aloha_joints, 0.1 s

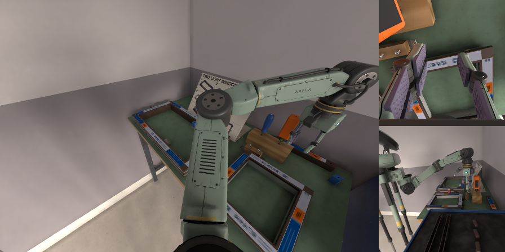R joints -18 112 79 84 -111 -102 -28, 695 -253 163, -1 0 -100, -68 -73 0, 42. Torso joints 614. Base. Camera 238 29 507, 75 27 -61, 33 -94 0
[-0.306, 1.950, 1.384, 1.475, -1.943, -1.784, -0.496, 0.35, 0.614, 0.000, 0.000, 0.000]

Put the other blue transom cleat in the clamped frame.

[-0.173, 1.945, 1.423, 1.399, -1.926, -1.766, -0.524, 0.35, 0.614, 0.000, 0.000, 0.000]
